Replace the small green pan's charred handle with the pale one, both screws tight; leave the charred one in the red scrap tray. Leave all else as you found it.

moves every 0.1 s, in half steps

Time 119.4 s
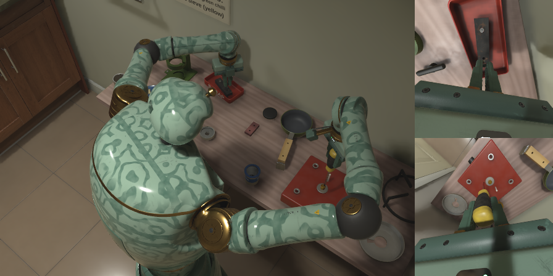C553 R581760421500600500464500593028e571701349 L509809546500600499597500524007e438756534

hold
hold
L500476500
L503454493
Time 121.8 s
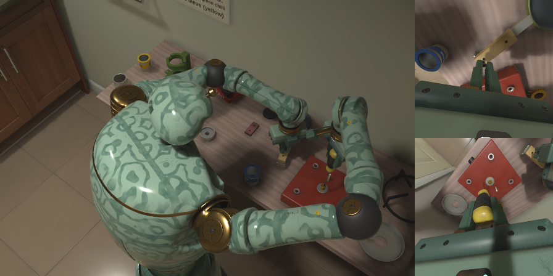C553 R581760421500600500464500593028e571701349 L555802459500600500597501524007e497751502

hold
L498498499
L498500499
L499504497
L500508496
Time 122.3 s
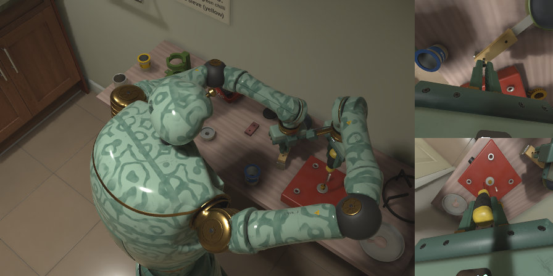C553 R581760421500600500464500593028e571701349 L555802459500600500597500524007e497751502

L500510496
L499508497
L500506500
L499506502501500498500
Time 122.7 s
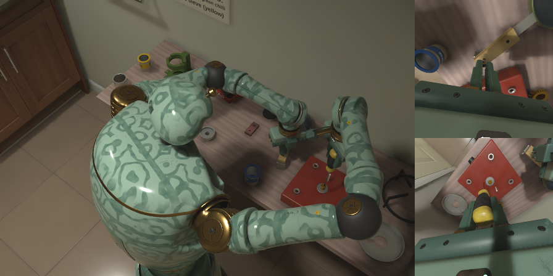C553 R581760421500600500464500593028e571701349 L555804459500600499597501524007e497753502

L500508500
L498508499
hold
hold
